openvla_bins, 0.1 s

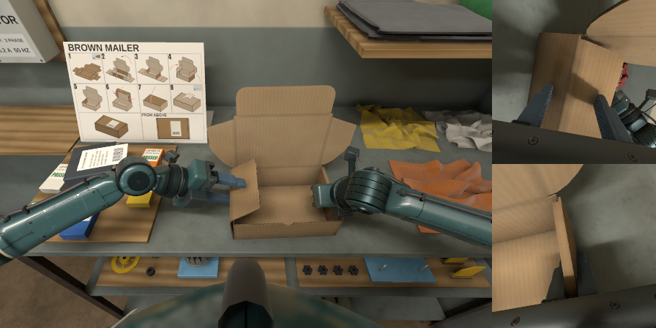R 200 84 602, -2 18 98, 100 -4 3, 9. L -32 62 544, 80 20 57, 56 -60 -57, 58. Base. Head 0 46. Camera 514, 0 -70 -72

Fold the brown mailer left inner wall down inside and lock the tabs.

128 128 128 128 128 128 19 130 128 131 132 110 139 133 128 128 128 128 128
